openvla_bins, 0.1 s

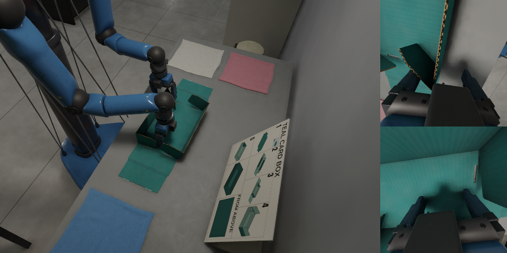R -107 44 1107, -6 60 80, -34 74 -58, 93. L -121 -153 1229, 9 64 77, -92 -25 31, 94. Base. Camera 934, 6 -60 -80

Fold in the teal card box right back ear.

128 128 128 128 128 128 254 122 131 125 128 128 127 146 128 128 128
